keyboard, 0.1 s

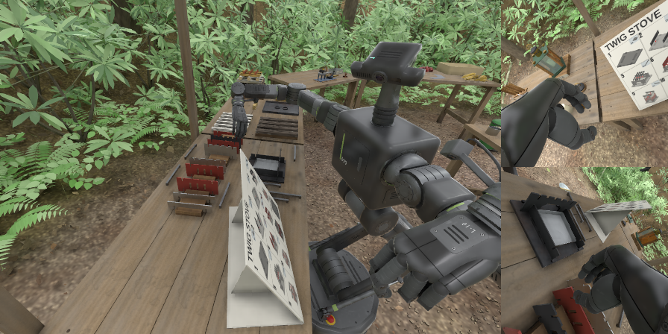R -36 524 1061, -16 98 -15, 34 -9 -94, 20, tips 15 29 124, 21 64 125, 4 64 125, -13 65 121, -27 67 109. L 227 321 183, 0 100 0, 98 0 18, 30, tips 15 -24 124, 24 -70 125, 6 -70 125, -10 -40 66, -22 -39 60. Base. Camera 644, 2 56 83, 100 -4 0

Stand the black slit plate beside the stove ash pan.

R> a15 f1 w12 e6
